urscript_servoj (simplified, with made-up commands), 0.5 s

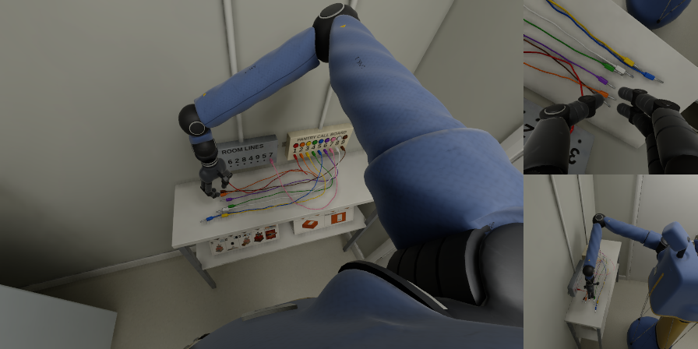R joints 101 22 -118 113 -67 -5 67, 677 -56 126, 9 -5 -99, -36 93 -8, 22, tips 0 -23 177, 15 22 178, -15 22 178. Torso joints 838. Base. Head -22 48. Camera 130 -34 792, 62 -25 -75, -37 -93 0
servoj([1.7631, 0.3899, -2.0559, 1.9716, -1.1744, -0.0883, 1.1650])
rq_move(218)
set_thumb([0.000, -0.023, 0.177])
set_index([0.015, 0.022, 0.178])
set_middle([-0.015, 0.022, 0.178])
set_torso([0.838])
set_base([0.000, 0.000, 0.0000])
set_head([-0.3840, 0.8368])

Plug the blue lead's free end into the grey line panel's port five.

servoj([1.7533, 0.3142, -2.0863, 1.9818, -1.0947, -0.0714, 0.6373])
set_index([0.015, 0.021, 0.178])
set_middle([-0.015, 0.022, 0.179])
set_torso([0.839])
